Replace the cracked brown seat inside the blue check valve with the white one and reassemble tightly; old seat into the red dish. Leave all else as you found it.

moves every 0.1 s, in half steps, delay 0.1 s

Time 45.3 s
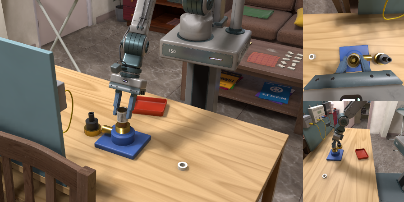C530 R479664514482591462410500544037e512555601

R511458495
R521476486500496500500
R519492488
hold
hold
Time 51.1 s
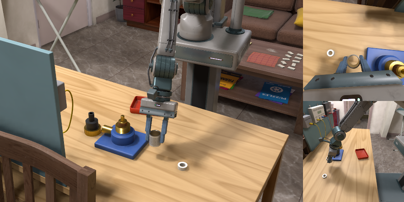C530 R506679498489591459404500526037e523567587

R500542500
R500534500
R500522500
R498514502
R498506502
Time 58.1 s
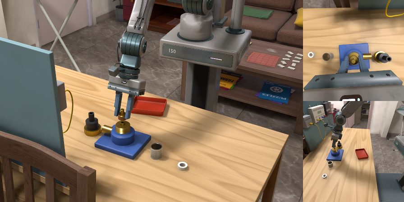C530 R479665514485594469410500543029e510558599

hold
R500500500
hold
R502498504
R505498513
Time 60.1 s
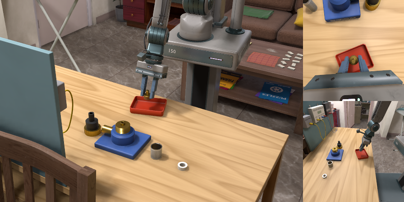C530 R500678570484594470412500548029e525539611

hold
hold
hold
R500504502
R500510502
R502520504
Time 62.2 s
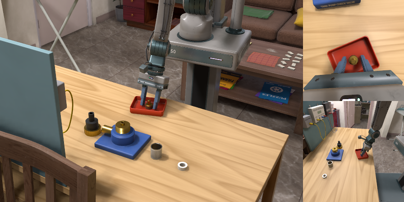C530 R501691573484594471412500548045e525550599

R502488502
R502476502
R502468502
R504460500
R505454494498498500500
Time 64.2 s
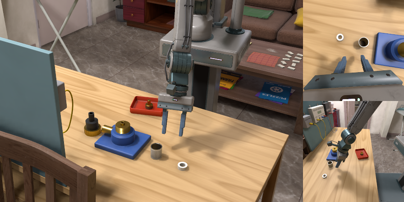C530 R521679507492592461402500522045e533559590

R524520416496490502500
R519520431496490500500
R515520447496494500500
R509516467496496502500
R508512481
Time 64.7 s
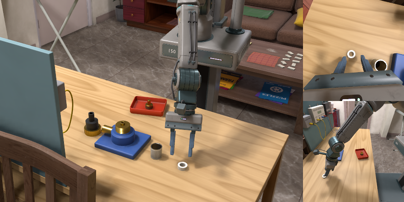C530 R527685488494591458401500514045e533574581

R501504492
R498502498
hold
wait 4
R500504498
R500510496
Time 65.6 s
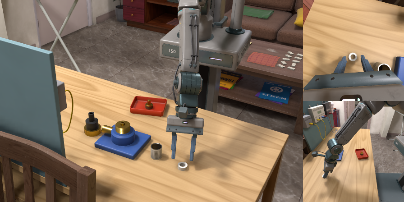C530 R527686486494590457401500514045e534577579

R503518492
R503522490
R501520492
R499512494
R500506498
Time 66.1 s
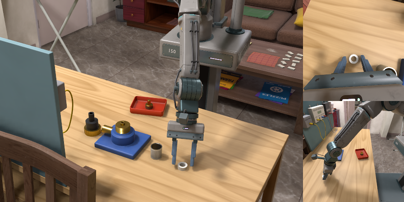C530 R528690484494590457401500514045e534581578

hold
hold
R500500500500498500460
R500500500500498500460
R498500500500500500464
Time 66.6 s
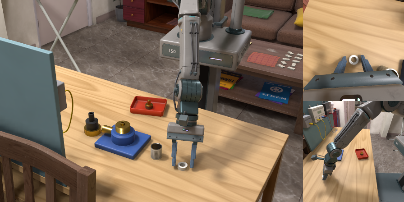C530 R528691484494590457401500513036e534582577

hold
R500500500
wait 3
R500494500
R500488502
R496476504
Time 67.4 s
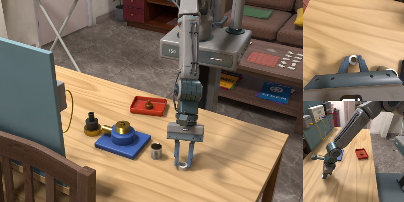C530 R528690484494590457401500513029e534582577

R491468507500502500500
R477460514500504500500
R462454522500508500500
R444452535502510498500
R431454546502512498500
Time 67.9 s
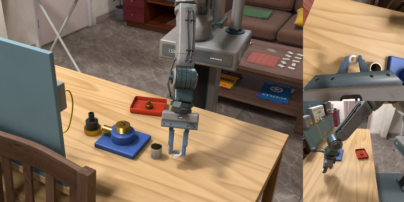C530 R522680488492590457401500517029e532574581

R419456552500516500500e458450538
R412458556500518500500e460452540
R410462558502516500500
R410466558502516500500
R414474556500516500500
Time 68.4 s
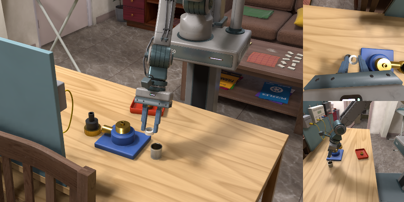C530 R499669502487590459405500531029e522561591

R421482551500514500500
R434492542500512500500
R447500533500510500500
R464504523500508502500
R479504512
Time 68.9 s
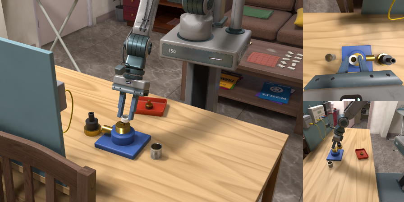C530 R481666514482590461409500542029e514556599

R491504505500502500500
R498502502
hold
hold
hold
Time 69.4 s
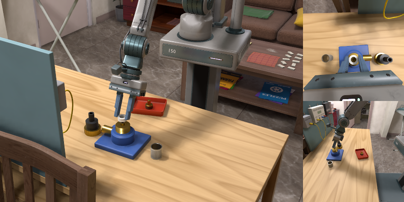C530 R479667515481590461410500543029e513556600

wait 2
R500502500
R500504500
R500508498
R500512498
R500514500
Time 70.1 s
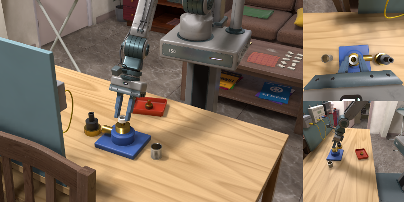C530 R479668514481590461410500543029e513556599

R500514500
R500512500
R500508500
hold
hold
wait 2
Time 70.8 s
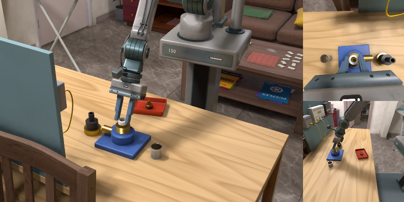C530 R479670514481590461410500543029e513558598

hold
R500506500
R498502500500500500510
R498502502500500500507
hold
R500498500
hold
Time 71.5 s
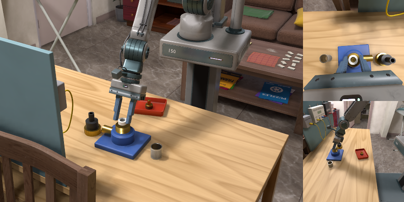C530 R479670515481590461410500543036e513558598

R502494500
R502488504
R502482504504500498500
R502480504509500495500
R502486502515500491500
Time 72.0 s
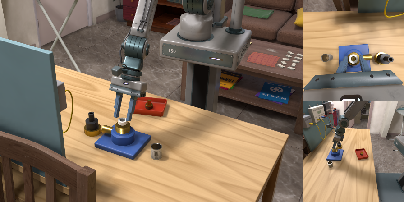C530 R479667515482591463410500543036e513556599

R502496502523500488478
R502502500529500487500
R500504500532500485500
R502504500532500485500
R502504500529500487500
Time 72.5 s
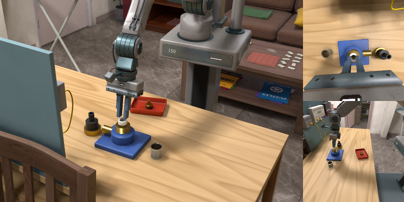C530 R479666515493599486410500543014e509563596

R502504500521500490500
R502502502513500493500
R500502502506500497500
R500504500
R500512500
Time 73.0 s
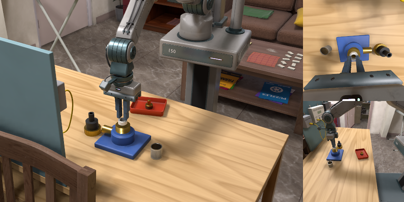C530 R480667516500600500410500543014e508573591

R500514500
R500516500
R500518500
R500526500
R500528498
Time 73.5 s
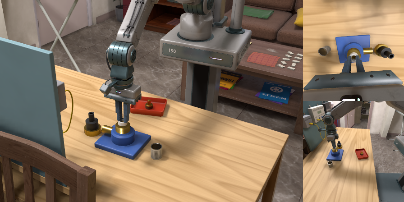C530 R480670516500600500410500543014e507574591

R500530498
R500536498
R500538498
R500542498
hold
hold
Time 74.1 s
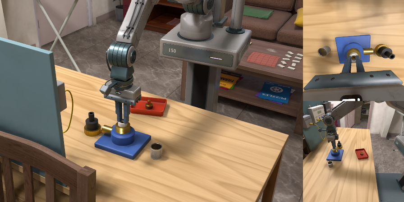C530 R480670516500600499410500543014e507575590

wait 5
R500536498
R500530498
R500518500
R502504502
R505492515498500502500
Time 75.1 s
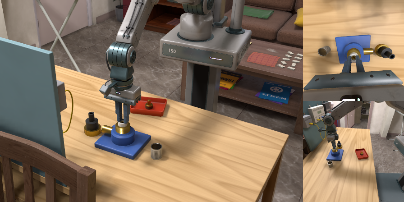C530 R480670516500600500410500543014e507575591

R511482529496500502503
R517480548494502503500
R522492562491502505500e506426545
R529508579489502507500
R534516590487502507505
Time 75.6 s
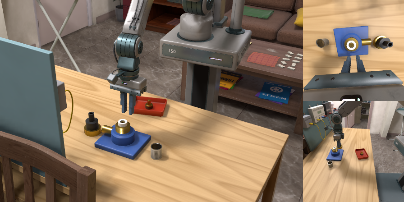C530 R484668527497600494410500544017e509561598

R537520596487502507500
R537522598487502507500
R537524598487502507500
R537524598487504507505
R537522596487502507500
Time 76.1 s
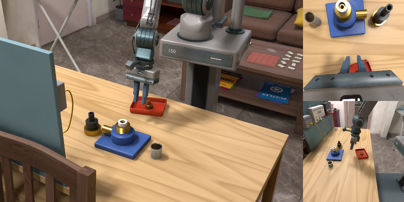C530 R493674553490598481411499546027e516544609

R536520590487502505500
R529518577489502505500
R522516560491502505500
R516510542
R509506527498500502500
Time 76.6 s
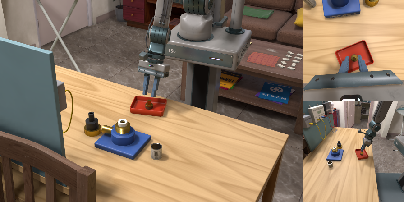C530 R501678574484595472412500548027e526539611

hold
R502502502
R500502500500500500500
hold
hold
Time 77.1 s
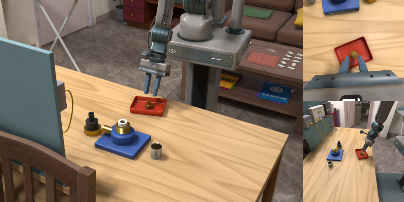C530 R502679576484594471412500548027e527539610

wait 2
R500504498
R498510498
R496516496
R497522494
R497524494
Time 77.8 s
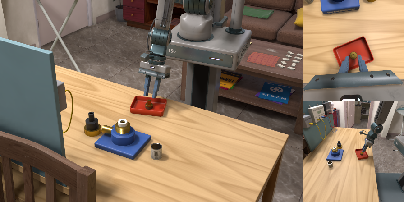C530 R502682575484594471412500548027e526540608

R497524494
R497518494
R498512496
hold
hold
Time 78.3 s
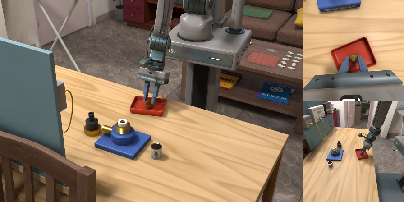C530 R501686574484594471412500548027e525545604

R500500502500500500483
hold
R500500500
R500500500500502500497
hold
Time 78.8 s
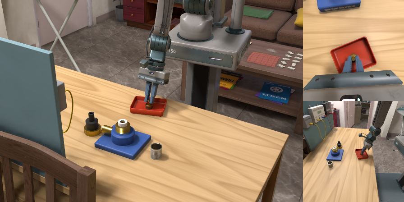C530 R501686574484594471412500548011e525545604

R500500500500500500500
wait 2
R500496500
R500490500
R498480496
R497472490
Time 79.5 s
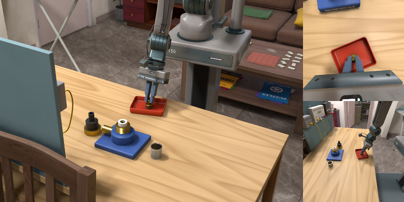C530 R501686574484594471412500548011e525544604

R492466477
R486462462500498500500
R479460446
R472460433
R467462421500498500500
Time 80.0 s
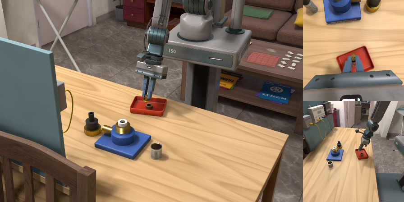C530 R498676566484594471412500547011e525539610

R466464410
R465466406498496500500
R465466406
R465468408500498500500
R466472410500498500500
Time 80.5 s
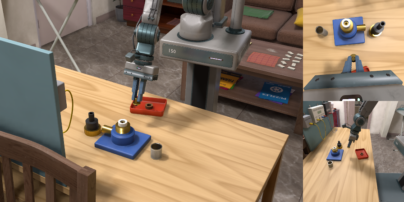C530 R489667542485594470411500546011e518542611

R468482415500498500500
R471488423
R478496436498498500500
R483502450
R487504469
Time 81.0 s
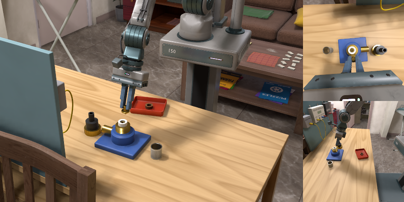C530 R481662520486594470410500544011e513552603

R492504479500498500500
hold
hold
hold
hold
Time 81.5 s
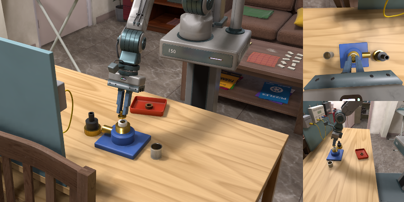C530 R479663516486594470410500543011e511556601

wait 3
R500502500
R500504498
R500508498
R502512498
R502518500
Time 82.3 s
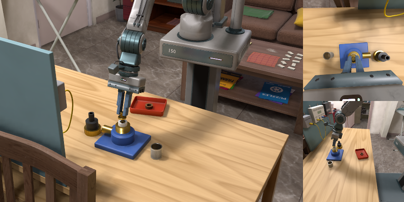C530 R479664515486594470410500543011e511557600

R500518500
R498514500
R500508500e494506499
R500504500e494502501
Re498502500
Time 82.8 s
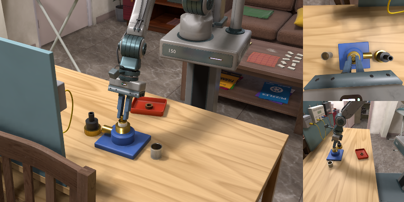C530 R479668515486594470410500543011e510559599

hold
hold
hold
R500502500500500500517
hold
hold
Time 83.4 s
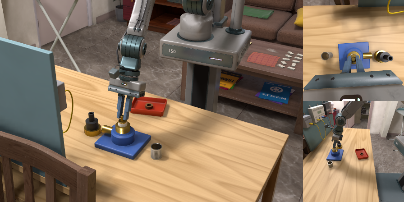C530 R479668515486594470410500543027e510559599

hold
R500496500
R500490500
R500480500
R500470502
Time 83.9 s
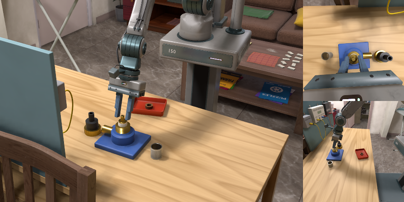C530 R479667515486594470410500543028e510558599

R502458502
R504450502
R508452499500500500503
R515464495498498500500
R525486488498494502507
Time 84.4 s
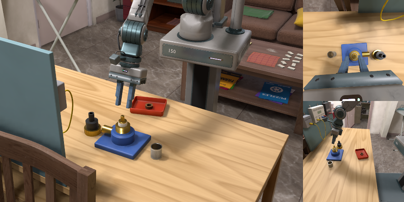C530 R481655515486594470410500543031e512553603

R540512484498492502500
R552536477496490502506
R561556472494488501500
R567568470494488501507
R567570470494488503500
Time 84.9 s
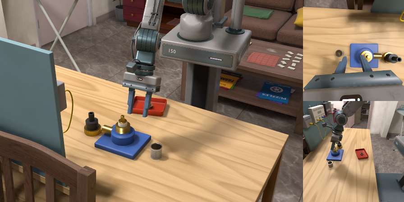C530 R494663510488593465406501535048e517554599

R561562472494488503503
R550552479494490501500
R536538483496494502500
R523524490498496502500
R515512493
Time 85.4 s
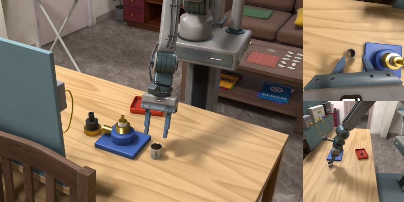C530 R507677504489591460404500527051e524562590

R504506498498498500500
R500500500498500500503
R498500502500500500500
hold
hold
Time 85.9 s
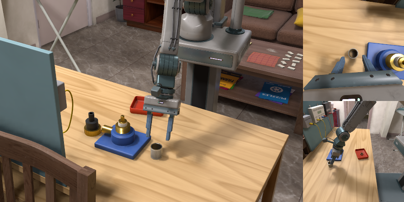C530 R508678503489590459403500526054e525563589

R500498500
hold
hold
hold
R500506496
R499514492
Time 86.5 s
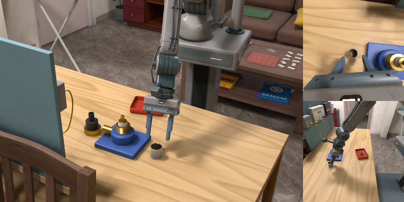C530 R508678503489590459403500526054e525563589

R497526488
R496536483
R496540482
R496538482
R497526486
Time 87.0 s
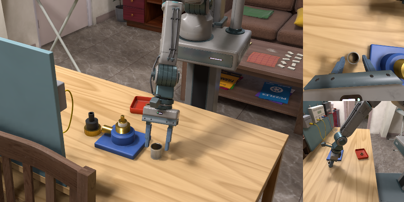C530 R508686499489591459403500526054e524570585

R499516492
hold
R500502500
R500500500500500500480
hold
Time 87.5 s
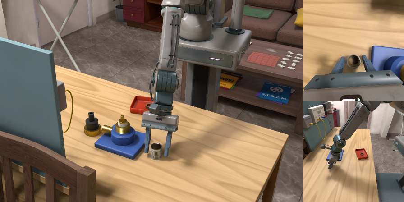C530 R507690498489591459403500526054e524574583

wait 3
R500500500500500500496
hold
hold
R500494500
R500486500
R498472500
R496460502
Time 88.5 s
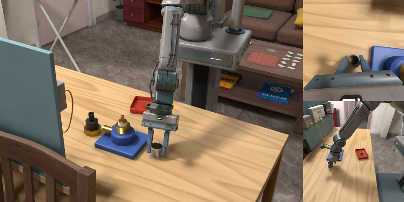C530 R507689497489591459403500526037e524574583

R489448507500502500500
R481436512500504500500
R468426521500506500500
R455424528500508500500
R442426535500510498500
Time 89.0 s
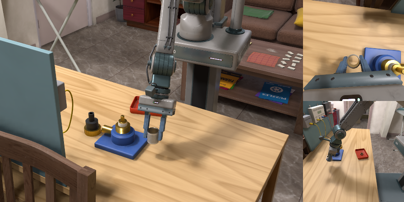C530 R503674500488590459404500528037e523563590

R436430538502512498500e467456547
R434446538500512500500e470466541
R436468538500512500500
R445492533500512500500
R453502526500510500500
